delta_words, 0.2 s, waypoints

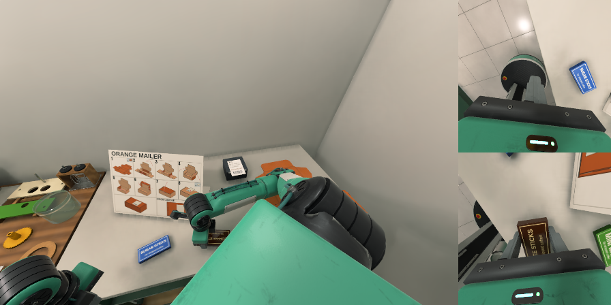R -92 631 240, 0 100 0, 0 0 100, 54. L -358 565 54, 0 100 0, 28 0 96, 0. Base. Head -49 40. Camera 685, 0 65 76, 100 0 0

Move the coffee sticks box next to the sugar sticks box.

R down 1 close 10 L right 0 B500500500
